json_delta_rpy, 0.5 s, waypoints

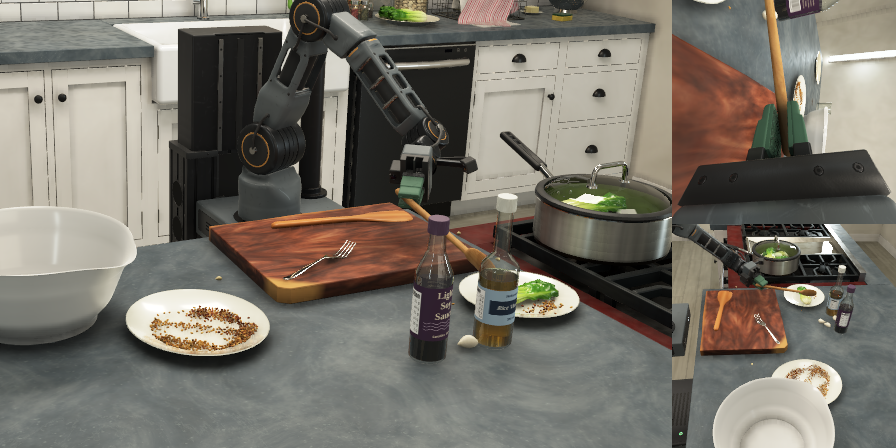R 536 41 1055, 69 -63 -34, 24 -25 94, 11. Camera 2032 -1020 1638, -81 49 -33, 50 86 5

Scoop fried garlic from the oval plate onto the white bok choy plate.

{"arm": {"position": {"x": -39.2, "y": -124.9, "z": 4.8}, "rotation": {"roll": 0.1, "pitch": -1.4, "yaw": -4.7}, "grip": 0.00}}
